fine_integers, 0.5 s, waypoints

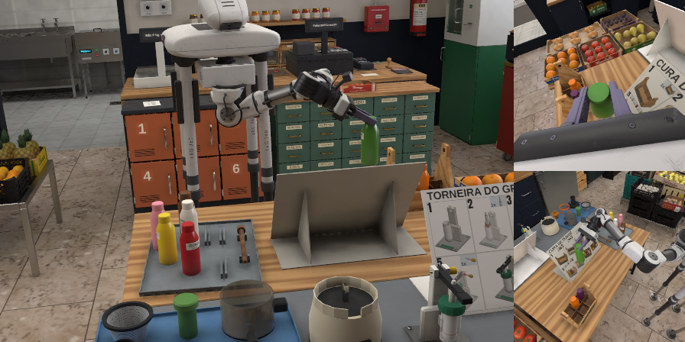R 787 339 344, 23 83 -50, 96 -26 0, 33. Base. Camera 2371 -331 776, -93 18 -33, 21 98 -4
78710,33949,34383,-18262,-13964,-10556,3257,0,0,0

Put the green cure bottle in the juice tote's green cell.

72876,53659,33051,-15074,-16344,-8750,2265,9,-1,0
